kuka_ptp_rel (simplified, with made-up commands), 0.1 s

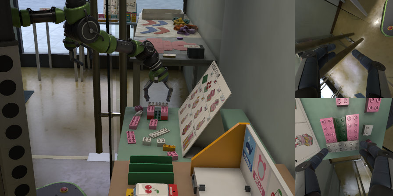R joints -8 5 68 -38 -52 -113, 520 -208 843, -1 1 -100, -76 65 1, 79, tips 0 -49 146, 12 47 147, -12 47 147. L joints -12 -28 119 0 -99 0, 337 167 966, 52 -11 -85, -83 17 -53, 41, tips 0 29 145, 12 -28 147, -12 -28 147. Torso joints 829. Base. Camera -382 -1380 1436, 54 75 -37, 82 -58 2

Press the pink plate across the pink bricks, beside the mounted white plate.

R: PTP_REL {A1 0.65, A2 -1.93, A3 2.21, A4 -1.01, A5 -2.97, A6 4.02}
R: GRIP(76.6)
L: GRIP(40.8)
